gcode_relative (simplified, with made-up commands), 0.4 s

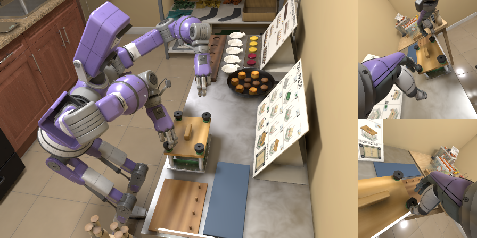R 432 -163 158, 1 0 -100, 62 -78 0, 43, tips 15 17 124, 24 75 125, 6 75 125, -10 40 66. L 504 109 198, 0 -1 -100, -26 97 -1, 70, tips 15 -4 125, 23 -89 125, 6 -89 125, -10 -40 66. Base. Camera 728 -914 936, -24 72 -65, 97 23 -10

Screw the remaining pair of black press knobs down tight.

T1 G91 G1 X-2.3 Y-1.0 Z-0.4 A-0.2 B-0.3 C0.9 S43.1
T2 G91 G1 X12.2 Y14.3 Z2.4 A0.5 B0.0 C3.7 S70.4
